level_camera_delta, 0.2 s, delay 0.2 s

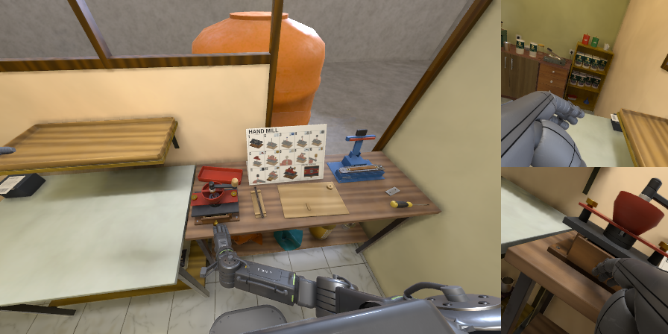R -142 725 256, -29 93 21, -17 -27 95, 81, tips 12 -26 94, 17 104 95, 3 105 96, -11 105 93, -24 101 75. L -467 188 199, -36 56 74, 90 0 44, 81, tips 13 10 103, 18 -89 104, 3 -89 105, -11 -90 102, -24 -88 86. Base. Head -9 46. Camera 738, 0 72 70, 100 0 0

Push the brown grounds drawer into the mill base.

R500500509500500500500t500499499m500500499r500500501l500500500 L500500500500500500500 B500500500
